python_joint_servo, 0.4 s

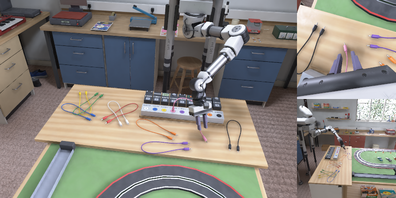R joints -47 105 120 99 108 57 -94, 830 102 70, 36 25 -90, 56 -83 0, 28. Torso joints 676. Base. Camera 1771 -43 890, -80 -12 -58, -17 99 2
arm.servo_j([-0.826, 1.828, 2.095, 1.720, 1.891, 1.000, -1.646])
arm.gripper.move(0.028)
torso.move(0.676)
base.move(0.000, 0.000, 0.000)

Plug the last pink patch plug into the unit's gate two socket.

arm.servo_j([-0.810, 1.805, 2.121, 1.700, 1.944, 1.002, -1.689])
